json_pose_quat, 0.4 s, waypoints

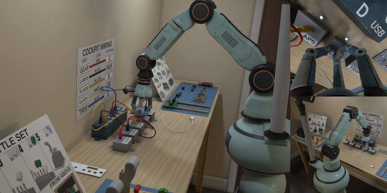R 517 -28 55, 1 8 -100, 16 -98 -8, 18, tips 0 -23 147, 15 3 146, -13 -1 144. Base. Camera 95 1558 636, 24 -93 -29, -96 -27 7
{"arm": {"position": [0.517, -0.028, 0.055], "rotation": [0.041, -0.996, -0.081, -0.009], "gripper": 0.018, "thumb": [0.000, -0.023, 0.147], "index": [0.015, 0.003, 0.146], "middle": [-0.013, -0.001, 0.144]}, "base": [0.000, 0.000, 0.000]}

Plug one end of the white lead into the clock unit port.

{"arm": {"position": [0.516, -0.028, 0.051], "rotation": [0.046, -0.994, -0.099, -0.031], "gripper": 0.003, "index": [-0.001, 0.002, 0.139], "middle": [0.001, 0.002, 0.140]}}
